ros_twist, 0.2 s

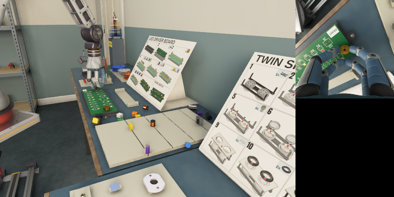R 746 -131 38, 0 -1 -100, 99 17 0, 20, tips 18 -17 147, 18 19 146, -18 7 142, -18 -7 142. Base. Camera -45 -692 339, 87 32 -37, 35 -94 0

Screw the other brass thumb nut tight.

twist: {linear: {x: -0.037, y: 0.006, z: -0.001}, angular: {x: 0.02, y: 0.00, z: -2.18}}
gripper: {position: 0.005}
thumb: {thumb_x: 0.000, thumb_y: 0.000, thumb_z: 0.000}
index: {index_x: 0.000, index_y: 0.000, index_z: 0.000}
middle: {middle_x: 0.000, middle_y: 0.000, middle_z: 0.000}
ring: {ring_x: 0.000, ring_y: 0.000, ring_z: 0.000}
cmd_vel: {linear: {x: 0.000, y: 0.000}, angular: {z: 0.00}}
